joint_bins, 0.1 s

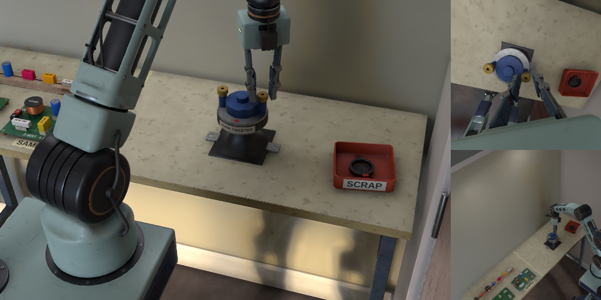R joints 16 37 4 88 -3 54 -39, 566 -124 160, 0 0 -100, 48 -88 0, 31. Torso joints 376. Base. Camera -527 -402 944, 72 24 -64, 30 -95 -2

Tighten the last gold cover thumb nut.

135 129 138 128 120 129 90 57 128 128 128 128
